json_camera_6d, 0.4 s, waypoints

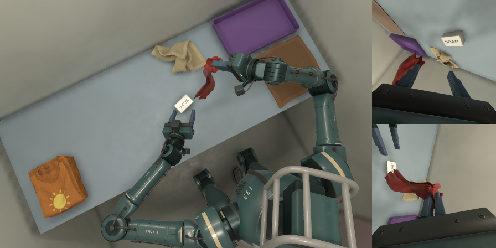R 103 -199 915, -75 -24 62, -53 -34 -77, 5. L -8 -44 1102, 22 -74 63, -95 0 32, 70. Base. Camera 2061, 0 -13 -99
{"right": {"position": [0.103, -0.199, 0.915], "rotation": [-0.399, 0.908, -0.127, -0.534, -0.343, -0.773], "gripper": 0.005}, "left": {"position": [-0.008, -0.044, 1.102], "rotation": [0.242, 0.667, 0.705, -0.946, 0.000, 0.324], "gripper": 0.070}, "base": [0.000, 0.000, 0.000]}

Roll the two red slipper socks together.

{"right": {"position": [0.083, -0.231, 0.899], "rotation": [-0.331, 0.934, -0.131, -0.483, -0.288, -0.827], "gripper": 0.000}, "left": {"position": [0.006, -0.059, 1.096], "rotation": [-0.016, 0.635, 0.772, -0.967, -0.208, 0.150], "gripper": 0.070}, "base": [0.000, 0.000, 0.000]}
